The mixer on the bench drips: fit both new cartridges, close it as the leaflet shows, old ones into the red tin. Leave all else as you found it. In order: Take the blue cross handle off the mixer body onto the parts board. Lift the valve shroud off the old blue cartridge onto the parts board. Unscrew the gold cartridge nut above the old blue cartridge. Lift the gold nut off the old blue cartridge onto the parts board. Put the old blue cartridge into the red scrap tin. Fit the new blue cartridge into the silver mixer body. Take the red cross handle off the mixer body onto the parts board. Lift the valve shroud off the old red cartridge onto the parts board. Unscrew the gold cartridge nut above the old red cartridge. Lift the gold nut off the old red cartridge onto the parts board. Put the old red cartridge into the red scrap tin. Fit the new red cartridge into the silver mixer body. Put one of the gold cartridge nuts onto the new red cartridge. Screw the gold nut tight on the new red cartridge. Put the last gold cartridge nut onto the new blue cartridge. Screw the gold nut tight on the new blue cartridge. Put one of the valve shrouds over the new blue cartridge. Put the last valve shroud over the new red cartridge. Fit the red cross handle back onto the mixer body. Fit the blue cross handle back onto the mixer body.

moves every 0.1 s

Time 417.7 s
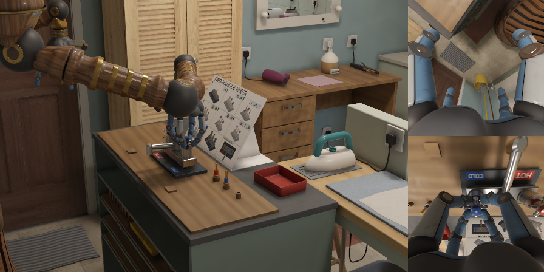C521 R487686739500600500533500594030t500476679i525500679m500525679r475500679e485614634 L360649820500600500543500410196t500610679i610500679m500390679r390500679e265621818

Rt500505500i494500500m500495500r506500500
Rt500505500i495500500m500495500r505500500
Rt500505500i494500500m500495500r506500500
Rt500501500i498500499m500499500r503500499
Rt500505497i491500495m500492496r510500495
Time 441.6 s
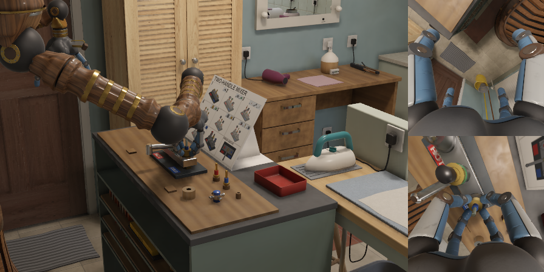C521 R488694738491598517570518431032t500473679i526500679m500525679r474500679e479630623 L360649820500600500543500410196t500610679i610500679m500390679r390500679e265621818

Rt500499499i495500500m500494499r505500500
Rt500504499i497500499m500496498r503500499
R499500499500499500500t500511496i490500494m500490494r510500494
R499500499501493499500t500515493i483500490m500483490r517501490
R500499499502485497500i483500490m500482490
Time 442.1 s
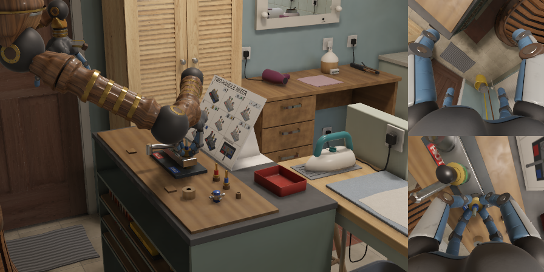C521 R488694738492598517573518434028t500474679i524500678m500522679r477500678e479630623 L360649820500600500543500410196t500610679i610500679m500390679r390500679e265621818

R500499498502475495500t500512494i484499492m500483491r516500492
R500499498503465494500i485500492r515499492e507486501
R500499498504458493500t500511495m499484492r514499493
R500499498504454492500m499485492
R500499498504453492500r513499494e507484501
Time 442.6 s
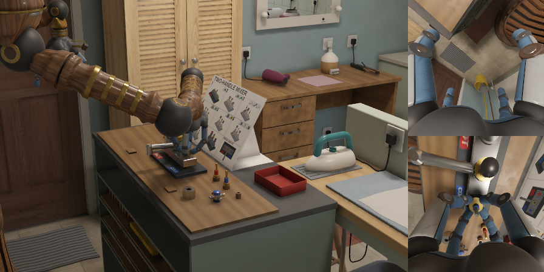C521 R488694739492598517600509497027t500475679i524500679m501522679r478500678e482624623 L360649820500600500543500410196t500610679i610500679m500390679r390500679e265621818

R499499498504453492500
R499499498505453492500e506486501
R500499498505454492500
R500499498505454492500t500509496i484497492m500483491r512498494e505487501
R500499498504453492500
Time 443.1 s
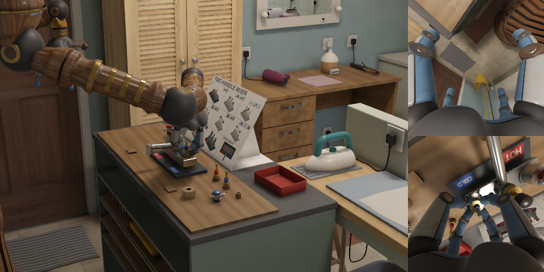C521 R488694739491598517564492577027t500477678i525502679m500523679r478501678e485615623 L360649820500600500543500410196t500610679i610500679m500390679r390500679e265621818

R500499498504453491500e504488502
R499499498505453491500
R499500497505454492500e504489501
R500500497504454492500
R500500498504453492500t500507497m502483491r513500494
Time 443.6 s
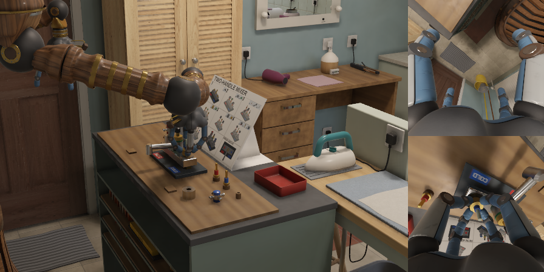C521 R487694739492598517477482596027t500477678i524502678m499524680r477500678e487609624 L360649820500600500543500410196t500610679i610500679m500390679r390500679e265621818

R500500498505453492500e503490502
R500500497505454492500
R500500497505455492500
R500500498504455492500i486496493m504482490r514501492e502491502
R500500498504455492500
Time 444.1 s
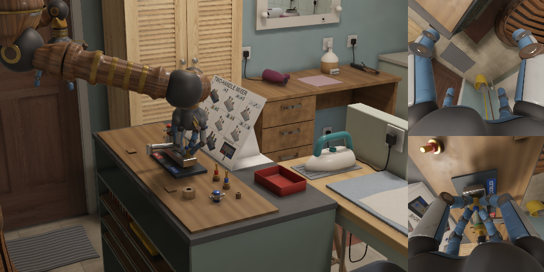C521 R487693739491598517413484547027t500477678i522502677m498524680r476500679e489603624 L360649820500600500543500410196t500610679i610500679m500390679r390500679e265621818

R501500498504456492500e502491502
R501500498505456492500i488497495r515502492
R501500498505455492500
R501500498505455492500e501495501
R501501498505456492500
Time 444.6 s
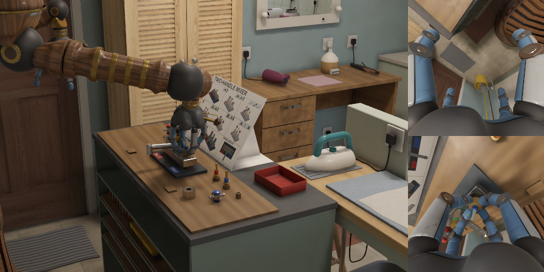C521 R487693738491598517411500454027t500476679i522499677m499522678r475500679e490599625 L360649820500600500543500410196t500610679i610500679m500390679r390500679e265621818

R501501498504457492500i490499496m504484492e501495502
R501501499504459492500
R501501499504466494500e501495502
R501501498503476496500i489501495r516502491
R501501499502486497500t500505497i494501497m501492496r509501495
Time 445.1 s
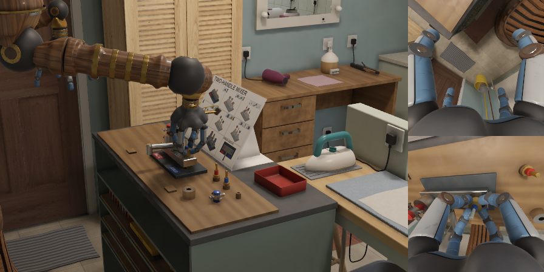C521 R487693738491598517461512409026t500475679i522498677m500521678r476500679e490596626 L360649820500600500543500410196t500610679i610500679m500390679r390500679e265621818

R500500499t500501500i499501500m500499500r501500500
Rt500499500i501500500m500501500r499500500
R500500499t500499500i501500500m500502500r499500500
R500499499t500498500i502500500m500502500r498500500
R500498498t500498500i503500500m500502500r498500500
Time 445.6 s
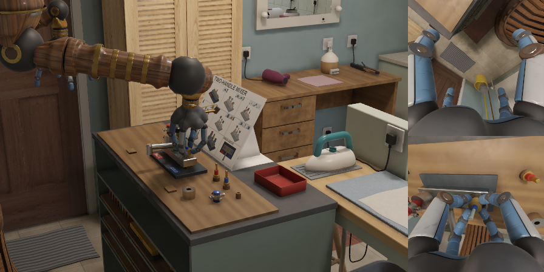C521 R488693738492598517466513407032t500472680i524498678m500524678r473500679e490596626 L360649820500600500543500410196t500610679i610500679m500390679r390500679e265621818

R500497498500503501500t500496499i506501500m500506500r495500499
R500497498500509502500i505501500r496500499
R500496498500519504500i504501501m500505501r498500500
R500495498499530506500i502501501e499504496
R499497498498538508500i501501501e499505498
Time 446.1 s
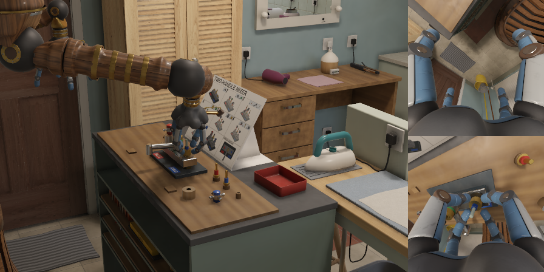C521 R488691738491598519440510421041t500469679i530499678m500530679r469500679e490597623 L360649820500600500543500410196t500610679i610500679m500390679r390500679e265621818

R499499499497543509500
R499499499496544509500e499506501
R499499499496544509500
R499499499496544509500e499506501
R500499498496544509500
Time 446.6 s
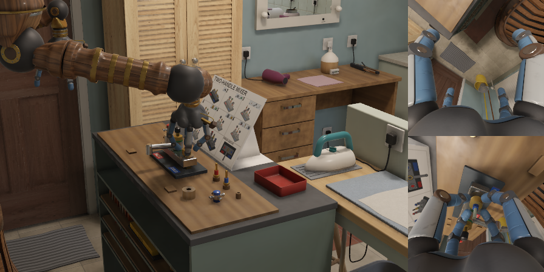C521 R488691738490598520401490502042t500469679i530500679m500530679r469500679e489600622 L360649820500600500543500410196t500610679i610500679m500390679r390500679e265621818

R500499498496544509500
R499500499495544509500e498508502
R499500499495544509500
R499500499496544508500e499505502
R499500499496545508500
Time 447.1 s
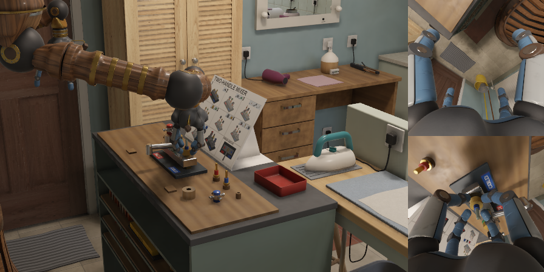C521 R488691738491598520440479577042t500469679i530500679m500530679r469500679e489604621 L360649820500600500543500410196t500610679i610500679m500390679r390500679e265621818

R500498499496545509500
R499499499496544509500e497510500
R499500498496544509500
R499500499496544509500e498508502
R500499499496544509500
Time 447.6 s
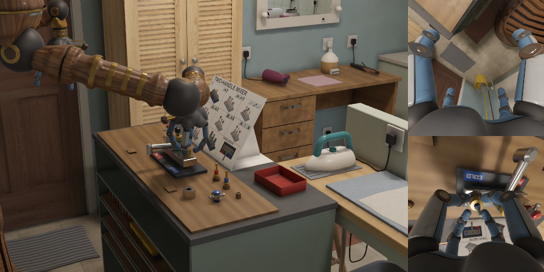C521 R488691738491598520524483596042t500469679i530500679m500530679r469500679e487610621 L360649820500600500543500410196t500610679i610500679m500390679r390500679e265621818

R500499499496545509500
R499500498495546509500e496511501
R500499498495546509500
R500499499496546509500e496511501
R499500499496547509500
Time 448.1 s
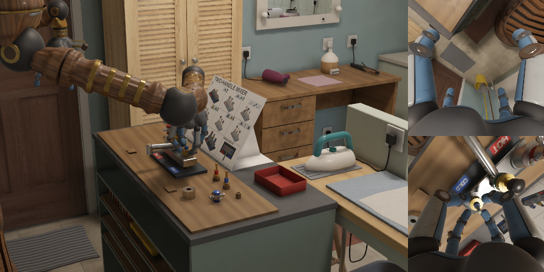C521 R488691738491598519592501540042t500469679i530500679m500530679r469500679e485616621 L360649820500600500543500410196t500610679i610500679m500390679r390500679e265621818

R499499499496547509500e496511502
R499500498496546509500
R499500499496546509500e495513503
R499502499495544508500
R499504499495541507500m500499500r501500500e495512507
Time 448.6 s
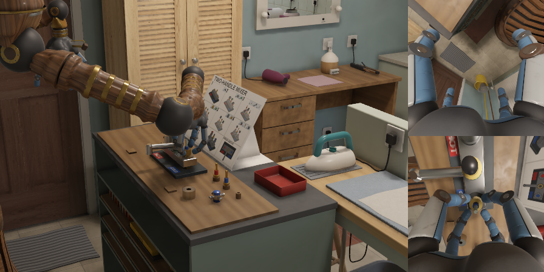C521 R488692738491598519587517454042t500469679i530500679m500530679r469500679e482623621 L360649820500600500543500410196t500610679i610500679m500390679r390500679e265621818

R499504500496532505500t500504500i496500500m500495500r505500500e496509506
R499503499497521503500e497506506
R499502499498511502500t500504500i495500500m500495500r506500500
R500500499500504500500t500504500i495500500m500495500r506500500
Rt500499500i495500500m500495500r506500500
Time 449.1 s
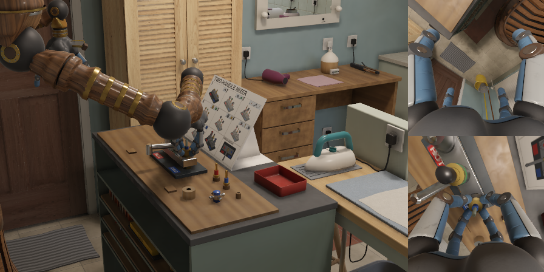C521 R488694738492598517570518431031t500473679i526500679m500524679r476500680e480626623 L360649820500600500543500410196t500610679i610500679m500390679r390500679e265621818

Ri500500499m500494500r501500500
Rt500504498i496500498m500496498r505500497
R500500499500495500500t500509497i490500495m500492495r511501494
R499499499501488498500t500512496i485500493m500487492r516501492
R499499499502478496500t500511495i484500492m500485491r517501491
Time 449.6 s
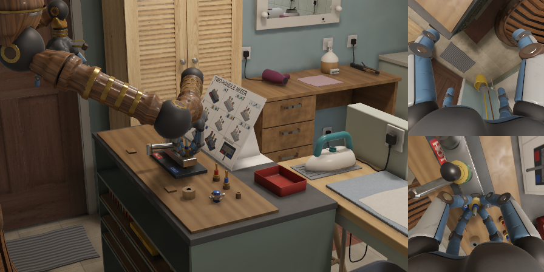C521 R488694738492598517579517441028t500475679i525501679m500522679r477499679e481626623 L360649820500600500543500410196t500610679i610500679m500390679r390500679e265621818

R500499498503467494500i484499493m501485492r516501492e506488501
R500499498504460493500i484498492
R500499499504456492500e507485501
R500499499504454492500
R499499498504453492500e505487502
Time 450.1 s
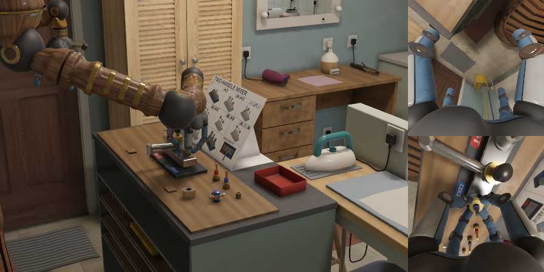C521 R488694739491598517598506519027t500476678i525502679m500522679r478500678e484619623 L360649820500600500543500410196t500610679i610500679m500390679r390500679e265621818

R499499498505453492500i484497492r514502493
R499499498505453492500e505486501
R499499498505453491500
R499499498505453491500e504488502
R499499498505454492500
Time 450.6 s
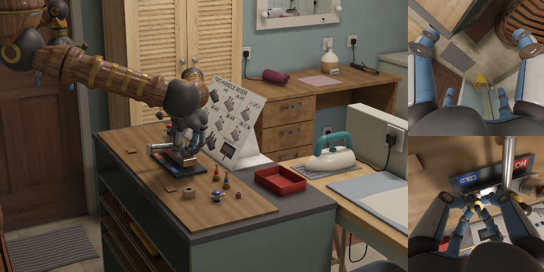C521 R488694739492598517544489589027t500477677i526502679m501524680r479501678e487611623 L360649820500600500543500410196t500610679i610500679m500390679r390500679e265621818

R499499498504454492500t500506497i483497491r513500494e503490502
R499499498504453492500
R499499498505453492500e503490502
R500499497505454492500
R500499497505454492500t500505498i484496492r515501492
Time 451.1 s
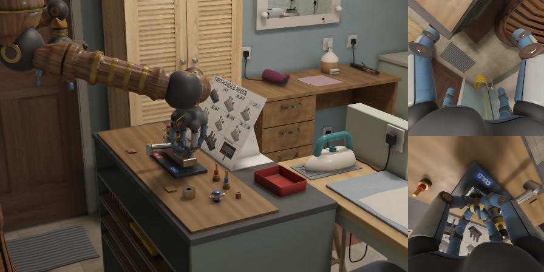C521 R488694739491598517456481588027t500477677i524503678m499525680r477501679e488606624 L360649820500600500543500410196t500610679i610500679m500390679r390500679e265621818

R500499497504455492500e502492502
R500498497504456492500
R500498497505456492500m502482490r515501492e502492501
R500498497505455492500
R500498497504455492500e502492503
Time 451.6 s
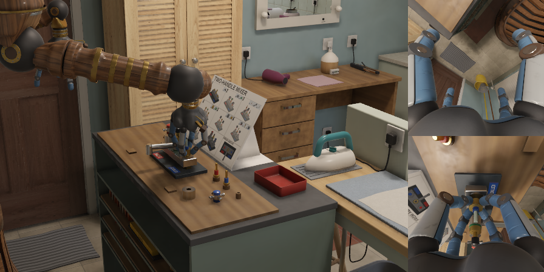C521 R487694739492598517403488520027t500477677i522502677m499524679r476501680e489601625 L360649820500600500543500410196t500610679i610500679m500390679r390500679e265621818

R501498498504456492500i487498494m503481490r517502492
R501498498505456492500e501495501
R501498498505456492500r519503490
R501498498504456492500e501494502
R501498498504456492500t500507497i489498495m503484491r518504490
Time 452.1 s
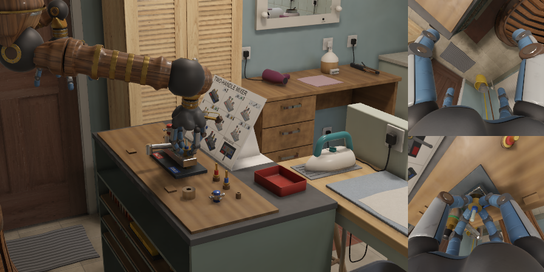C521 R487694738492598516421504439027t500475678i522501677m499522679r475501680e490597626 L360649820500600500543500410196t500610679i610500679m500390679r390500679e265621818

R501499498505458493500e501495501
R501499498504462494500
R501498498503472495500
R501499499503482497500t500507497i492501497m501489495r513502494
R501498499502492498500t500503499i497501499m500497499r504500498
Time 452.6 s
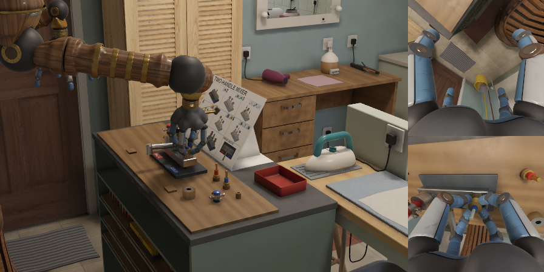C521 R487694738491598517466513407028t500474679i523499678m500521678r476502680e491595626 L360649820500600500543500410196t500610679i610500679m500390679r390500679e265621818

R501498499501498499500t500499500i500501500m499500500r499499500
R500498499i501500500m500501500r499499500
R500498499t500498499i502500499m500502499r499499499
R500498499t500498499i502500499m500502499r498500499
R500498498500502500500t500496500i505500500m500506500r495499499
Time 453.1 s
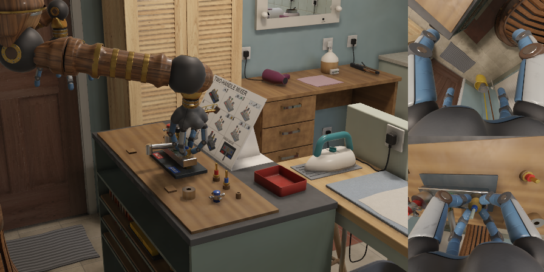C521 R488693738492598517466513407034t500471679i525500677m500525678r472501680e491595626 L360649820500600500543500410196t500610679i610500679m500390679r390500679e265621818

R500497498500507502500t500498500m500507501r494499499
R500496498500514503500i504500501m500505501r497499499e500500498
R499496498500526505500e500500497
R499496498499536508500i502500501r501500500
R499497498497541509500
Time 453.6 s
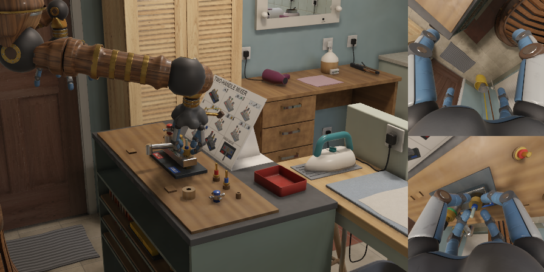C521 R488691738490598520426506433041t500469679i530500678m500530679r468500679e490596623 L360649820500600500543500410196t500610679i610500679m500390679r390500679e265621818

R500499499496543509500e499506501
R499500499496544509500
R499499499496545509500e499506501
R499499499495545509500
R500499498495544509500e499506502
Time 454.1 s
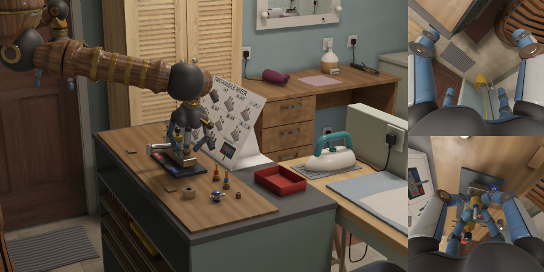C521 R488691738490598519402488513041t500469679i530500679m500530679r469500679e490599623 L360649820500600500543500410196t500610679i610500679m500390679r390500679e265621818

R500500498496544509500
R500499499496544508500e498508499
R499499499496544508500e499505502
R499499499496544509500
R499500499496544509500e498508501
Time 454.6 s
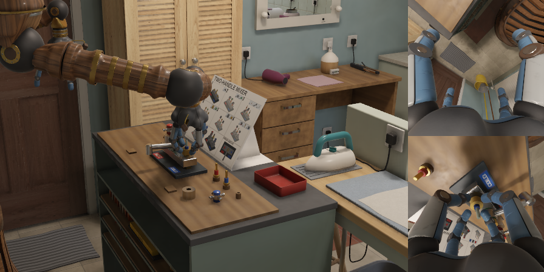C521 R488691738491598520449478583041t500469679i530500679m500530679r469500679e489603622 L360649820500600500543500410196t500610679i610500679m500390679r390500679e265621818

R499499499496544509500
R499499498496544509500e498508501
R500500498496544509500
R500499499496544509500e498509502
R499500499495544509500
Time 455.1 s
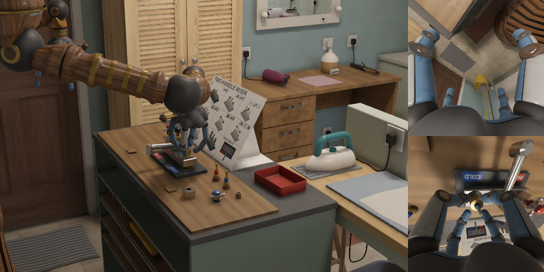C521 R488691738491598519534485593041t500469679i530500679m500530679r469500679e488607621 L360649820500600500543500410196t500610679i610500679m500390679r390500679e265621818

R499500499496544509500e497510502
R499499499496545509500
R500499498496546509500e497510501
R499500498496546509500
R499499499496546509500e496511502
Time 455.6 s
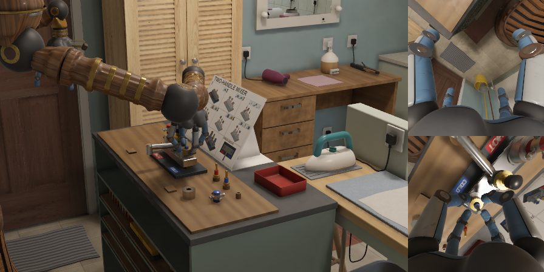C521 R488691738490598520595503532041t500469679i530500679m500530679r469500679e486613620 L360649820500600500543500410196t500610679i610500679m500390679r390500679e265621818

R499499499495547509500
R500500499495547509500e496511503
R500501499496545509500
R499502499495542507500e496512504
R499504499495537506500t500503500i497500500m500497500r504500500
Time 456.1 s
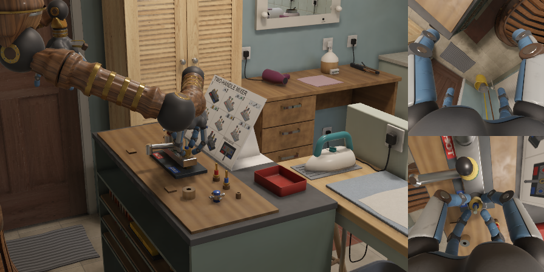C521 R488692738491598518584517448041t500470679i530500679m500530679r469500679e483620621 L360649820500600500543500410196t500610679i610500679m500390679r390500679e265621818

R499504500497527504500t500505500i496500500m500496500r505500500
R499503499498516502500t500505500i495500500m500495500r506500500e499502504
R499501499499507501500t500505500i495500500m500495500r506500500
Rt500499500i495500500m500495500r506500500
Rt500499499i495500500m500495500r503500499
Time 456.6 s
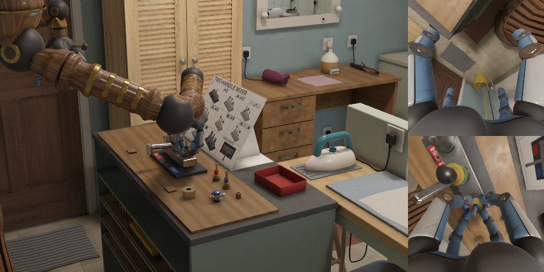C521 R488693738491598517570518431031t500473679i525500679m500524679r476500680e482622622 L360649820500600500543500410196t500610679i610500679m500390679r390500679e265621818

Ri500500499m500498500r501500499
R499500499500498499500t500506498i494501497m500495497r508500496
R499499499501492498500t500510497i488501494m500490494r514500494
R499499498502483497500t500512495i484500492m501486492r517500491
R500499498502470495500
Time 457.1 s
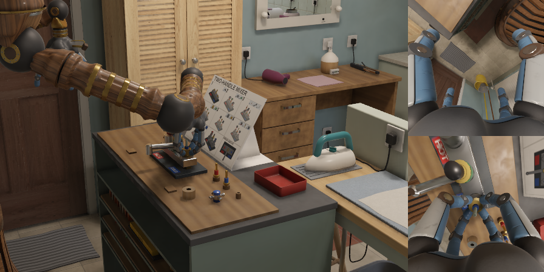C521 R487694738492598517583517446027t500475679i524500679m500522678r477500679e483622622 L360649820500600500543500410196t500610679i610500679m500390679r390500679e265621818

R500499498503460493500i484499492r516500492e506486503
R500499498504456492500
R500499498504455492500m500486493r515500493e505487502
R500499498504454492500
R500499499505453492500e504488502
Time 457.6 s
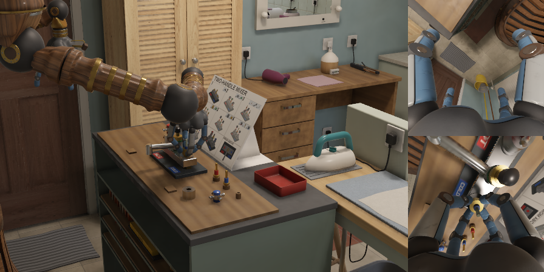C521 R488694738491598517595503530027t500476678i525501680m501523679r478501678e485615623 L360649820500600500543500410196t500610679i610500679m500390679r390500679e265621818

R500499498505454492500
R499499498505454492500t500509496m499485492r514499493e504488502
R499499498504454491500
R500499498504454491500
R500500498505454492500e503491502
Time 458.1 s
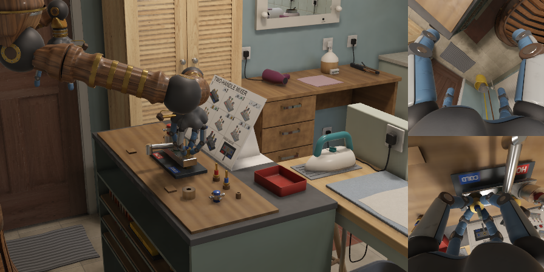C521 R488693739492598517535487593027t500478677i525502679m500524679r478501678e488608623 L360649820500600500543500410196t500610679i610500679m500390679r390500679e265621818

R500500498505454492500
R499499498505453492500e502492502
R499499498504453492500t500506498m501483491r514500493
R500500498504454491500e502491503
R499500498505454492500
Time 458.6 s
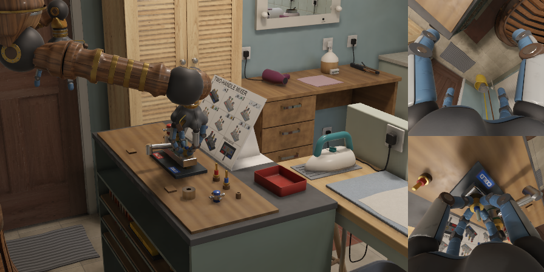C521 R488693739492598517447481583027t500478678i523502678m499525680r477501679e489602624 L360649820500600500543500410196t500610679i610500679m500390679r390500679e265621818

R499500498505454492500m503483491r516501492e502493502
R500500498505454492500m503482490r517501491
R500500498504454492500e501494502
R500500498504454491500t500507496i486497493m503484491r517502491
R500501498505454491500e501495501
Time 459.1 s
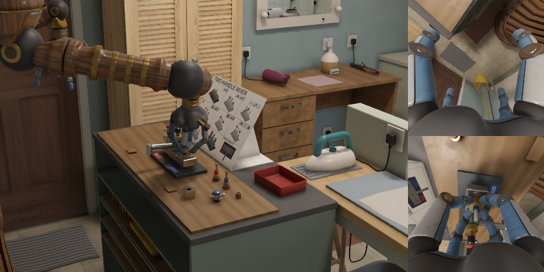C521 R487693739492598517401490508027t500476678i523501678m499523678r477501679e490598625 L360649820500600500543500410196t500610679i610500679m500390679r390500679e265621818

R500501498505454492500
R500501498504454492500e501495503
R500501498502455492500t500509496i487499494m503486493r516503491
R500501500497458491500e502487522
R499501501492463490500
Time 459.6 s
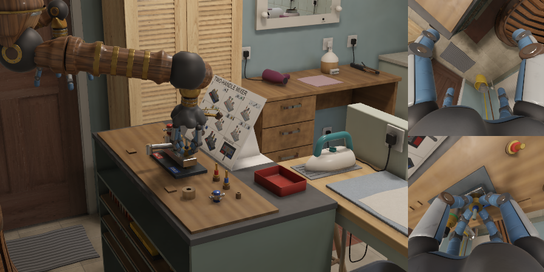C521 R487693739494599510429503430027t500476679i523500678m500523678r477501679e491593630 L360649820500600500543500410196t500610679i610500679m500390679r390500679e265621818

R499501501491467491500
R500500501492471494500
R500500499496478497500i486501494m501486494r516501492e499494518
R500499498499484499500
R500496498500492500500
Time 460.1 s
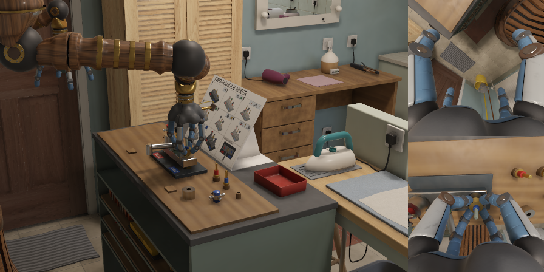C521 R487693739500600500466500406027t500476679i524500679m501523679r477502679e491588640 L360649820500600500543500410196t500610679i610500679m500390679r390500679e265621818

R500494498i485502493m500484492
R500494498
R500497499
hold
Ri484502492m500486492
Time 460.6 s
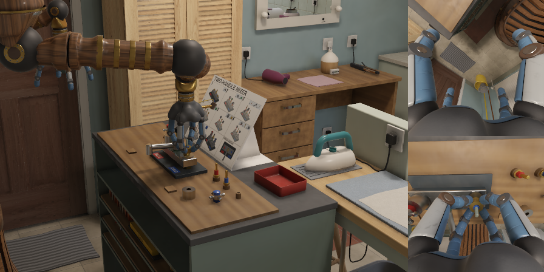C521 R487692739500600500466500406027t500476678i524500679m501523679r478502679e491587640 L360649820500600500543500410196t500610679i610500679m500390679r390500679e265621818

R499497499
R499490499
R500481498t501509495i485502492m500485492
R500471498e501483500
R500462498e502476498
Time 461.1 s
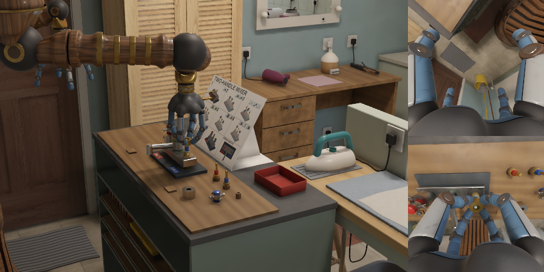C521 R488681739500600500466500406027t500477678i524501679m500523678r478502679e491582639 L360649820500600500543500410196t500610679i610500679m500390679r390500679e265621818

R500456496500504500500t501509496i486502493m500486493e501475495 Le502500503
R501456491500510500500e501478489
R504461483500522500500e500477483 Le501497500
R506474473500535501500e500483477
R508487467500543501500e500491471
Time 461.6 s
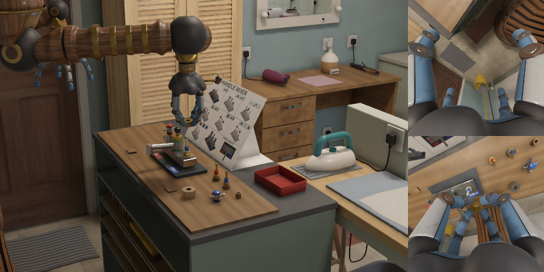C521 R490662730500600501430501428027t500477678i524501679m500523678r478502679e492569629 L360649820500600500543500410196t500610679i610500679m500390679r390500679e265621818

R510498464500548500500e499495471
R510514463500549501500e499505473
R509524465500547501500e498511474
R508534469499541500500e499517480
R506543475499534500500e499525485
